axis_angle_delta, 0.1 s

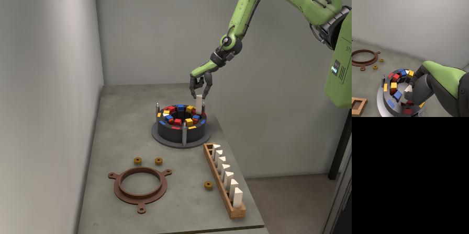R 478 -290 167, 2 24 -97, 99 -13 -1, 6, tips 15 32 123, 15 62 125, 7 45 62, -11 43 56. Base. Camera 578 831 725, -1 -86 -50, -100 0 2

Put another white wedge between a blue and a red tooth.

position: 0.0 0.0 -0.4; rotation: 0.35 -0.86 0.38 0.1; gripper: 0.0; thumb: 0.4 3.6 -1.8; index: 0.8 -3.8 -2.1; middle: 0.0 0.0 0.0; ring: 0.0 0.0 0.0
base: 0.0 0.0 0.0
